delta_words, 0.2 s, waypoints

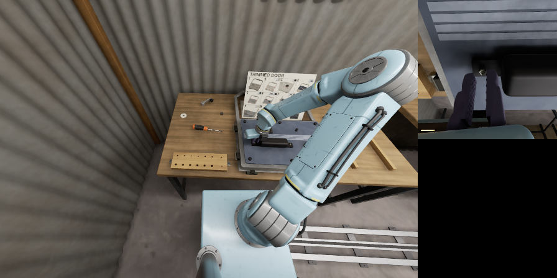R 263 631 433, 0 100 0, 99 0 16, 15. Base. Head 0 55. Camera 740, 0 82 57, 100 0 0

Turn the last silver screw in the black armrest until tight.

R down 6 tipaway 0
